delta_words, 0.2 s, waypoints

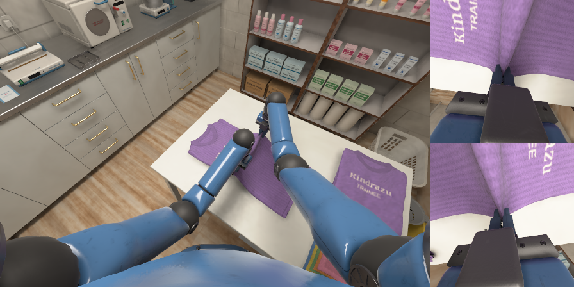R 242 730 572, -3 100 2, -80 -3 60, 8. L 94 730 378, -2 100 2, 80 3 -60, 7. Base. Head 0 55. Camera 1621, 0 82 57, 100 0 0

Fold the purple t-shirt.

R right 3 up 21 away 1 tipnear 1 ccw 2 tipright 2 close 4 L up 21 away 3 tipnear 1 ccw 2 tipright 1 close 2 B500500500
